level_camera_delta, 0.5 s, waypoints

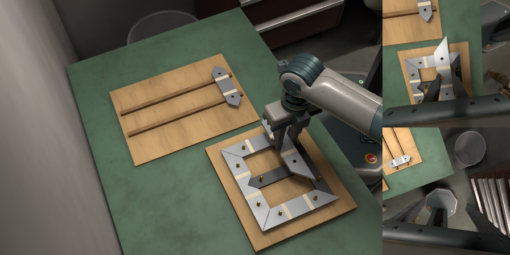R 214 704 1075, 0 100 0, 12 0 99, 128. L 172 909 526, -1 100 0, 92 1 39, 32. Base. Camera 998, -6 84 53, 100 7 0

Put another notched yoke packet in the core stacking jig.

R500500500500500500500 L564511471500500499490
